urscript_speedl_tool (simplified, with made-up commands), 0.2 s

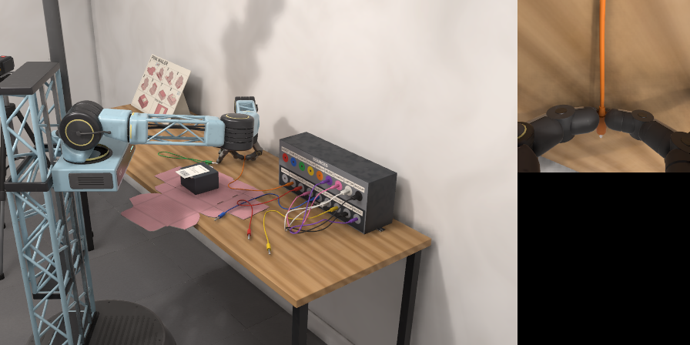R -63 1095 2506, -2 96 27, -99 -5 10, 5, tips 0 -17 158, 30 108 169, 0 11 160, -30 109 169. Base. Camera 1112, 0 42 91, 100 0 0

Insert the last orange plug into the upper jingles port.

speedl(in_tool([0.010, -0.002, 0.034, 0.00, 0.00, 0.00]), a=5)
rq_move(244)
set_thumb([0.000, -0.005, 0.000])
set_index([0.000, 0.000, 0.000])
set_middle([0.000, 0.008, 0.003])
set_ring([0.000, 0.000, 0.000])
set_base([0.000, 0.000, 0.00])
